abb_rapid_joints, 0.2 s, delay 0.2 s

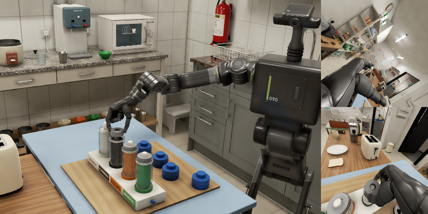R joints 52 63 -35 91 38 -81 89, 564 -504 1029, 39 16 -91, 39 -92 0, 28, tips 13 16 124, 14 74 125, 7 45 62, -10 43 56, -22 42 51. L joints 28 30 7 116 71 -47 74, 517 218 1237, 31 -94 16, -94 -32 -5, 96, tips 15 12 123, 21 -106 124, 4 -106 125, -13 -107 122, -28 -104 102. Torso joints 318. Base. Camera 1593 293 1610, -81 -47 -35, -52 85 4
T_ROB_R: MoveAbsJ [52.3,62.9,-35.1,90.8,37.7,-81.1,89.2], vmax, fine, tool0;
T_ROB_R: g_MoveTo 28.2;
T_ROB_R: Set_thumb [13.5,16.3,124.0];
T_ROB_R: Set_index [13.9,73.6,125.3];
T_ROB_R: Set_middle [6.6,45.4,62.5];
T_ROB_R: Set_ring [-10.0,43.0,55.6];
T_ROB_R: Set_little [-21.9,41.8,50.6];
T_ROB_L: MoveAbsJ [28.2,30.5,7.4,115.6,71.2,-46.6,74.1], vmax, fine, tool0;
T_ROB_L: g_MoveTo 96.0;
T_ROB_L: Set_thumb [15.0,12.0,123.1];
T_ROB_L: Set_index [21.1,-105.6,124.2];
T_ROB_L: Set_middle [4.0,-106.2,125.3];
T_ROB_L: Set_ring [-12.6,-106.9,121.5];
T_ROB_L: Set_little [-28.1,-104.4,102.2];
Set_torso [318.0];
Set_base [0.0,0.0,0.0];

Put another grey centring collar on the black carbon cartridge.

T_ROB_R: MoveAbsJ [51.4,63.8,-37.4,90.9,37.9,-78.6,91.2], vmax, fine, tool0;
T_ROB_R: g_MoveTo 13.1;
T_ROB_R: Set_thumb [15.0,43.2,117.3];
T_ROB_R: Set_index [18.1,46.8,117.5];
T_ROB_R: Set_middle [6.6,44.7,63.3];
T_ROB_R: Set_ring [-10.1,43.2,55.2];
T_ROB_R: Set_little [-21.6,41.8,50.7];
T_ROB_L: MoveAbsJ [28.5,30.6,7.4,115.7,71.0,-46.8,74.5], vmax, fine, tool0;
Set_torso [316.4];
